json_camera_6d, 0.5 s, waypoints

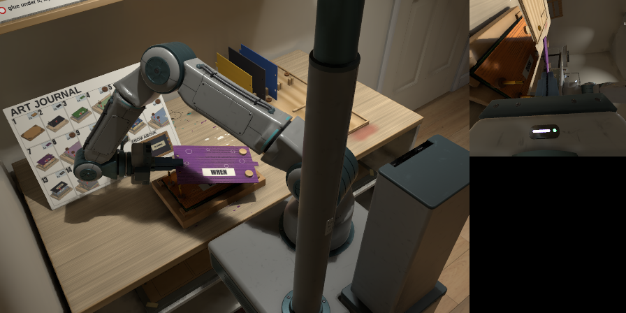R -149 20 1101, 97 0 26, 19 -71 -68, 1. Base. Camera 863, -5 -75 -66
{"arm": {"position": [-0.149, 0.020, 1.101], "rotation": [-0.182, -0.705, 0.686, 0.185, -0.709, -0.680], "gripper": 0.001}, "base": [0.000, 0.000, 0.000]}

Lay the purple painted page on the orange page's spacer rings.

{"arm": {"position": [-0.164, 0.044, 1.100], "rotation": [-0.536, -0.540, 0.649, 0.011, -0.773, -0.635], "gripper": 0.000}, "base": [0.000, 0.000, 0.000]}
